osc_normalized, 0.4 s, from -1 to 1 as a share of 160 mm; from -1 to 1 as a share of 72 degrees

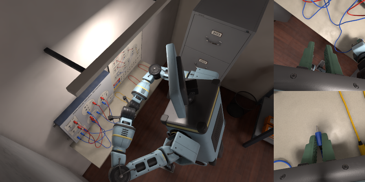R 522 36 40, 45 -9 -89, -24 -97 -2, 11. L 429 244 271, 26 9 -96, 32 -95 0, 22. Base. Camera 151 576 1346, 24 -48 -84, -89 -45 1

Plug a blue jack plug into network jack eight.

[0.000, 0.067, 0.469, 0.243, -0.013, 0.054, 0.99, -0.011, 0.011, 0.034, -0.001, 0.000, 0.009, 0.59, 0.000, 0.000, 0.000]
